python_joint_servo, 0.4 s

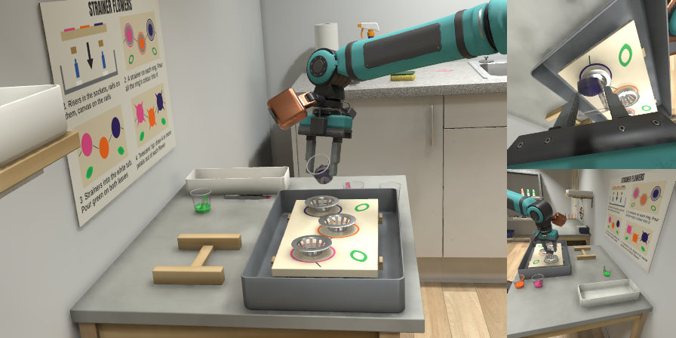R joints 36 -5 108 18 80 -102, 532 -258 141, 14 26 -95, -89 46 -1, 47. Camera 543 1062 550, 10 -95 -29, -99 -8 -8
arm.servo_j([0.625, -0.084, 1.883, 0.308, 1.388, -1.785])
arm.gripper.move(0.047)

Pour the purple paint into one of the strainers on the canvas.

arm.servo_j([0.630, -0.090, 1.912, 0.281, 1.380, -1.814])
arm.gripper.move(0.044)
